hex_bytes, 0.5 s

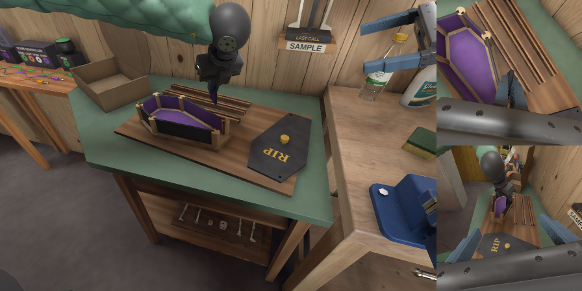R 292 139 422, -84 38 38, 28 -28 92, 110. L -16 298 562, -18 87 47, 93 0 36, 6. Camera 399, 0 69 72, 100 0 0

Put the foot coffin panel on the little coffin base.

8007FF7FD8008008000006967D17305C1807BE0FED
